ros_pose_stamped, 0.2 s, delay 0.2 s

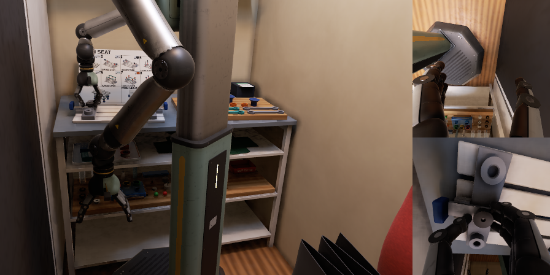R 592 -144 862, 0 -1 -100, -51 -86 1, 36, tips 0 -27 145, 23 24 146, 0 27 147, -23 24 147. L 75 251 671, 0 2 -100, 66 75 1, 126, tips 0 76 145, 23 -74 147, 0 -74 147, -23 -74 147. Base. Camera -645 889 1301, 47 -81 -35, -85 -52 6
right_pose: {position: {x: 0.5923, y: -0.1439, z: 0.8616}, orientation: {x: 0.964, y: -0.267, z: 0.002, w: 0.007}}
right_gripper: {position: 0.0357}
right_thumb: {thumb_x: 0.0000, thumb_y: -0.0267, thumb_z: 0.1450}
right_index: {index_x: 0.0230, index_y: 0.0245, index_z: 0.1464}
right_middle: {middle_x: 0.0000, middle_y: 0.0267, middle_z: 0.1472}
right_ring: {ring_x: -0.0230, ring_y: 0.0245, ring_z: 0.1465}
left_pose: {position: {x: 0.0746, y: 0.2513, z: 0.6709}, orientation: {x: -0.355, y: -0.935, z: -0.010, w: 0.006}}
left_gripper: {position: 0.1261}
left_thumb: {thumb_x: 0.0000, thumb_y: 0.0757, thumb_z: 0.1449}
left_index: {index_x: 0.0230, index_y: -0.0741, index_z: 0.1465}
left_middle: {middle_x: 0.0000, middle_y: -0.0741, middle_z: 0.1465}
left_ring: {ring_x: -0.0230, ring_y: -0.0741, ring_z: 0.1465}
base: {forward: 0.0000, left: 0.0000, turn_left: 0.000}

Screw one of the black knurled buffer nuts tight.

right_pose: {position: {x: 0.5924, y: -0.1434, z: 0.8616}, orientation: {x: 0.964, y: -0.267, z: 0.002, w: 0.007}}
right_gripper: {position: 0.0142}
right_thumb: {thumb_x: 0.0000, thumb_y: -0.0083, thumb_z: 0.1383}
right_index: {index_x: 0.0230, index_y: 0.0156, index_z: 0.1440}
right_middle: {middle_x: 0.0000, middle_y: 0.0143, middle_z: 0.1438}
right_ring: {ring_x: -0.0230, ring_y: 0.0150, ring_z: 0.1441}
left_pose: {position: {x: 0.0746, y: 0.2512, z: 0.6710}, orientation: {x: -0.355, y: -0.935, z: -0.010, w: 0.006}}
base: {forward: -0.0002, left: -0.0001, turn_left: 0.000}
